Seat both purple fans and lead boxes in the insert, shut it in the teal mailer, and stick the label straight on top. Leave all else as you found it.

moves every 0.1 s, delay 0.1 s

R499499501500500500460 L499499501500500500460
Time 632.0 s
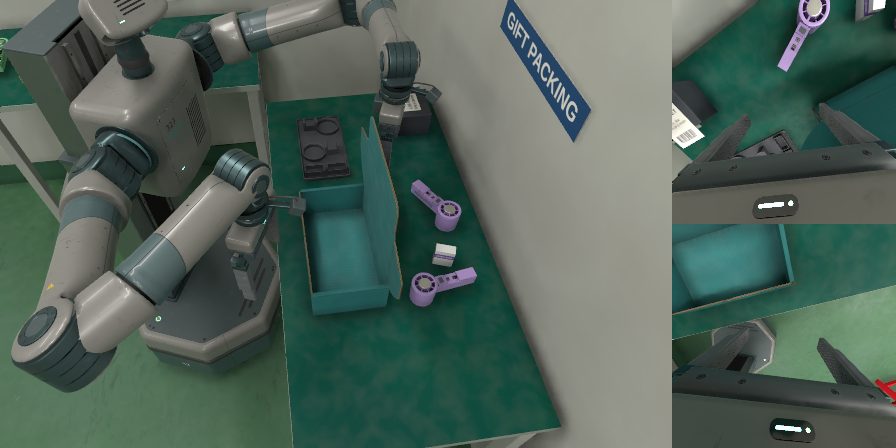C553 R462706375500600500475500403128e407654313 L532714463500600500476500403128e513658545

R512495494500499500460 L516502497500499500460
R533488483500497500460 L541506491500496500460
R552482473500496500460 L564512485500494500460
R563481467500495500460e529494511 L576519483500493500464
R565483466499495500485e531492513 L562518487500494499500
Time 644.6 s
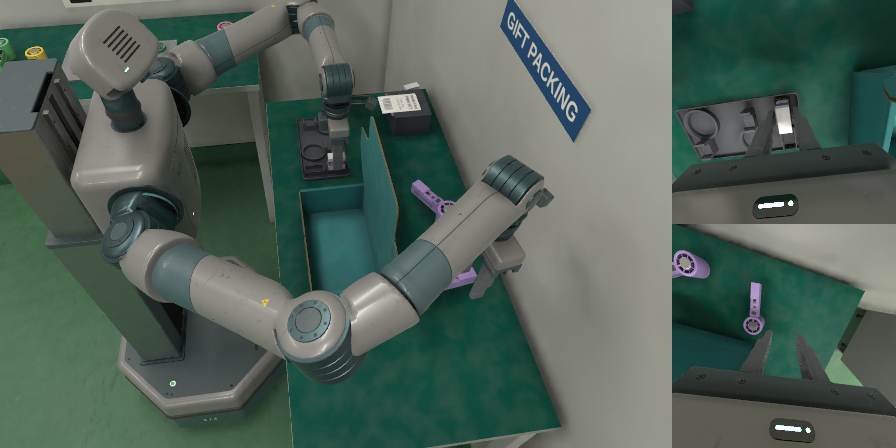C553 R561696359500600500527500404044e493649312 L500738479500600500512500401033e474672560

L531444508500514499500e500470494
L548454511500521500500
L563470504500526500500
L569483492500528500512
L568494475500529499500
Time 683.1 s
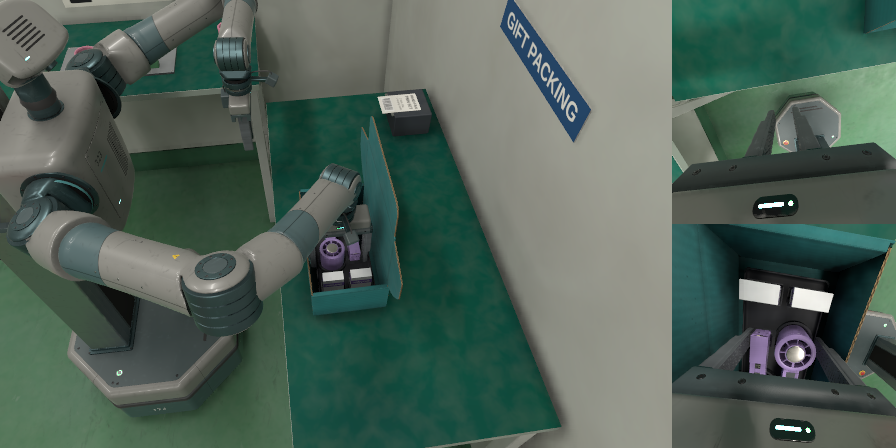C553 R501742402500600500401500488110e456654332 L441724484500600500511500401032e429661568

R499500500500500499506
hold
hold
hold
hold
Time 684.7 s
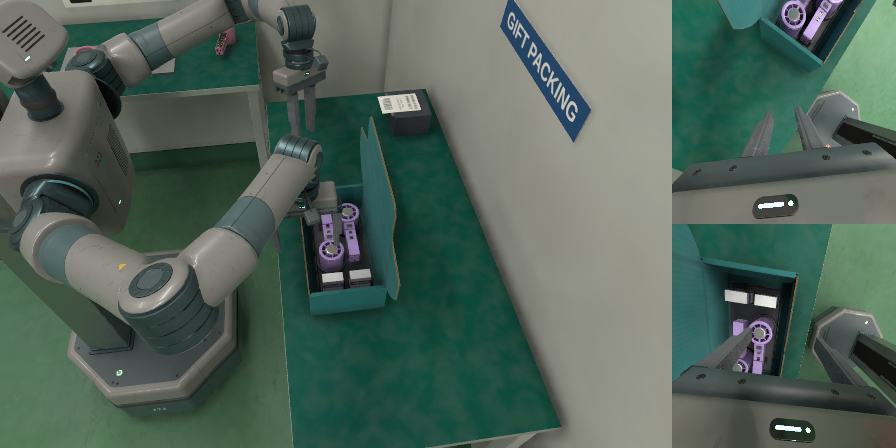C553 R483716395501600501401501488116e442641317 L479709476501597477433484428040e436667561

R483472440500501501460e459508455 L573482486489541482500e523507463
R503465438500501502464e465507465 L570484486490539481500e523504461
R519461440e474504476 L550490490493527485500
R530460444500500501500e484501487
R540460451 L508497499499505496500
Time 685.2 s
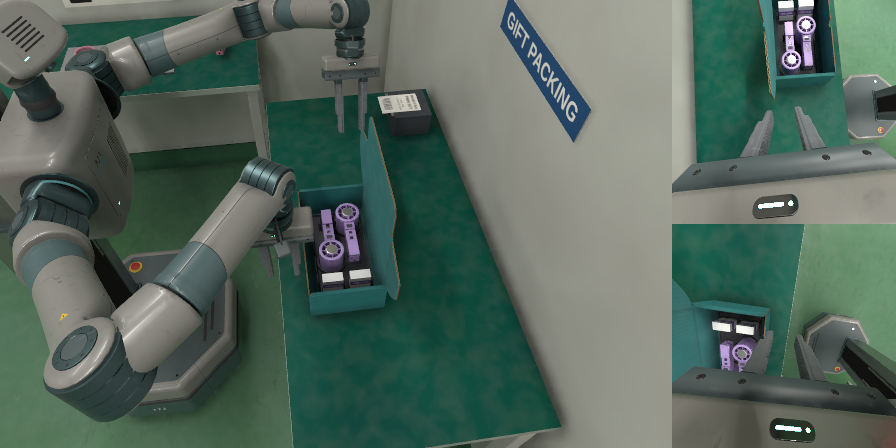C553 R474705370500600502401500488040e425644299 L511701470503591459401497485040e445669546

R548461458500500500500
R558464470 L499498501
R566469481
R571475495e541483547
R573480507e547484557
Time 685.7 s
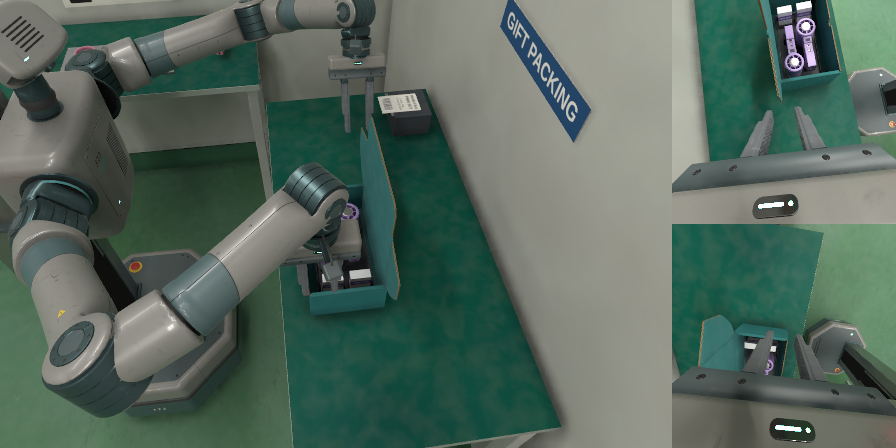C553 R494690354499600504401500488040e428641303 L513700469504591458401500489040e446669545

R573485517499500499500e550488566
R570488522e550494570
R550493518
hold
hold
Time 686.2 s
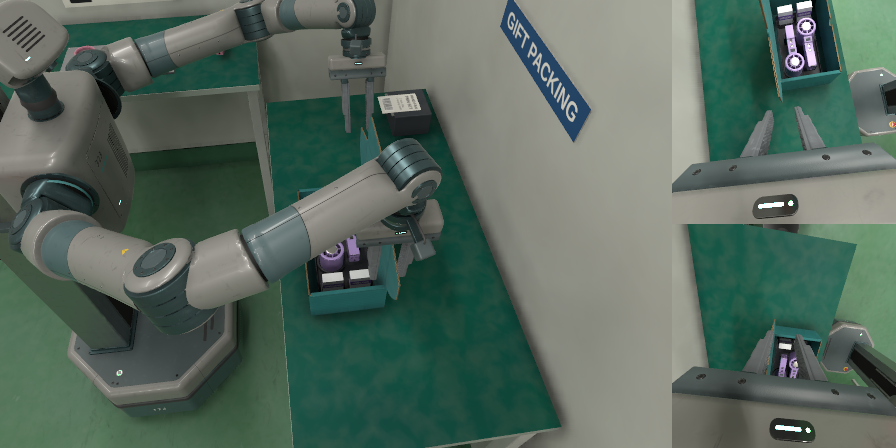C553 R523683359498600504401499488040e446636327 L513700469505591458401500489040e446669545

hold
hold
hold
hold
R499513504 L500507488
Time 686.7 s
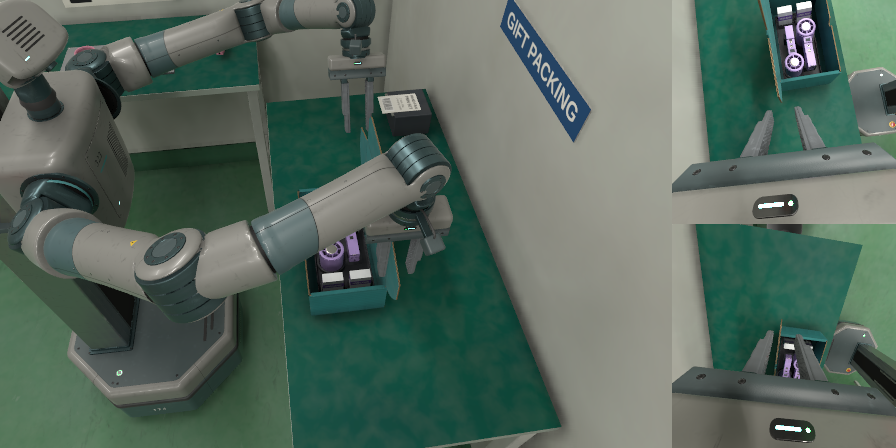C553 R525683359500600503401500488040e447636329 L513700469505591458401500489040e446669545

R497525506 L501513477
R497532507501501500500 L502517470
R498529506 L503515473
R498519505 L501510482
hold
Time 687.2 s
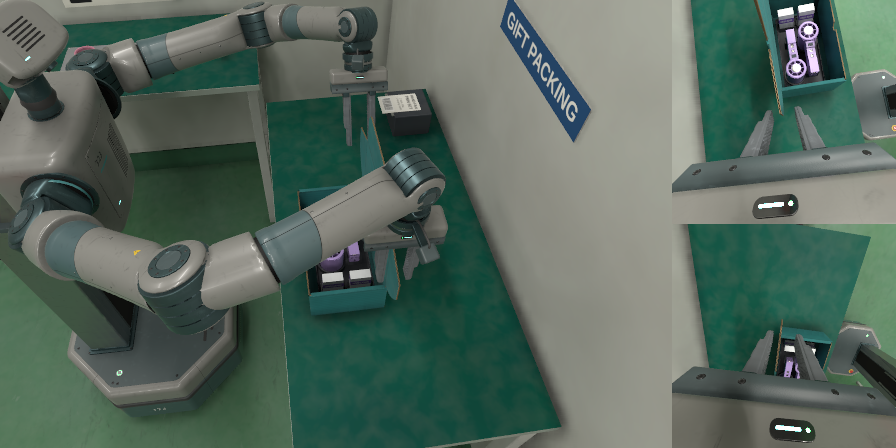C553 R525692361499600503401500489040e448640326 L514705461504591458401500489040e448672540

hold
R498499501500500500460 L499499500500500500460
R499499500
L499499500
hold
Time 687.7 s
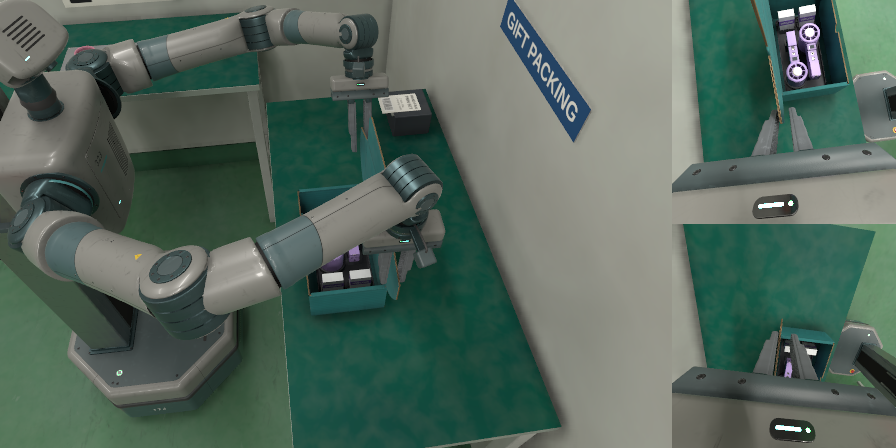C553 R525695362500600504401500489008e448642325 L514706459504591458401500489005e449673538

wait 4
L498498502
hold
hold
R494499500500509500500 L492498501499490500500
R489499500500520500500 L487498499499480500500
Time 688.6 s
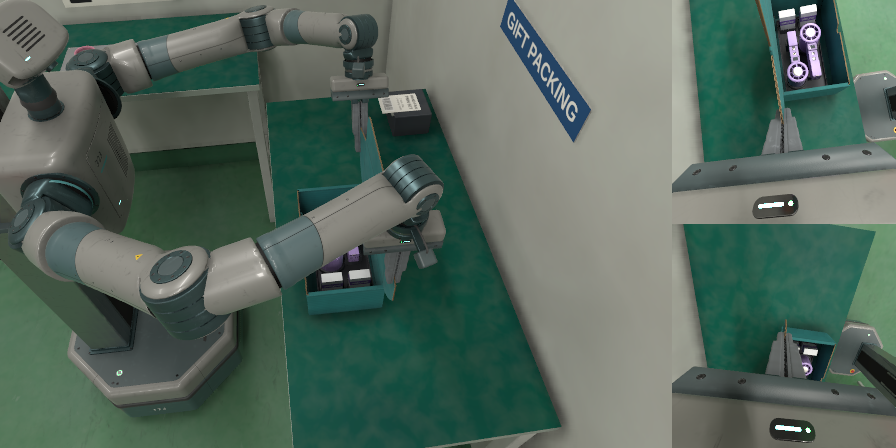C553 R525695362500600504401500490002e448641325 L514706459505591458401500489002e449673539

R484499501500531500500 L481498497500469500500e489496523
R481499503500537500500e490493491 L479498494500464500500e490492520
R481499505500540501500e490491493 L478498491499460501500e492487513
R480499507499542501500 L479498488499459501500
R482499510499542501500 L481498485499459501500
